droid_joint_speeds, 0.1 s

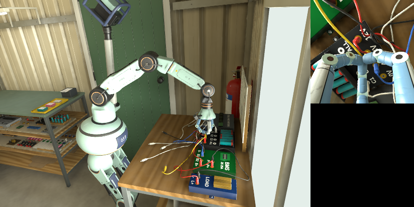R joints -6 48 71 -14 57 -102, 611 14 74, 1 -19 -98, -43 89 -17, 0, tips 0 -4 134, 10 4 132, -6 4 134. Torso joints 299. Base. Camera 714 -1020 711, -33 86 -39, 94 32 -9

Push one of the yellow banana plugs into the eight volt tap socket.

[0.03, 0.02, 0.02, 0.08, -0.06, -0.06, 1.00, 0.000, 0.000, 0.000, -0.011, -0.004, -0.011, 0.010, -0.004, -0.011, 0.000, 0.000, 0.000, 0.00]
